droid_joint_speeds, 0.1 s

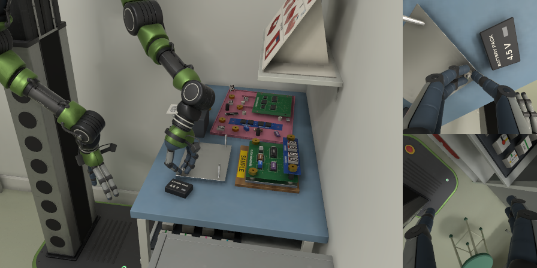R joints 1 -37 91 20 -71 31, 146 -205 722, 26 -13 -96, 70 -65 28, 126, tips 0 -75 146, 12 74 147, -12 74 147. L joints -46 31 40 38 -75 78, 409 -204 828, 5 5 -100, -72 -69 -7, 3, tips 0 11 145, 12 -9 146, -12 -10 146. Torso joints 766. Base. Camera 598 -1119 1503, -12 85 -51, 99 15 2

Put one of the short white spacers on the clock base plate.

[0.00, 0.00, 0.00, 0.00, 0.00, 0.00, 0.00, 0.000, 0.000, 0.000, 0.000, 0.000, 0.000, 0.000, 0.000, 0.000, -0.01, 0.00, 0.04, -0.01, -0.02, 0.03, 1.00, 0.000, 0.029, 0.012, 0.000, -0.023, 0.011, 0.000, -0.028, 0.014, 0.000, 0.000, 0.000, 0.00]
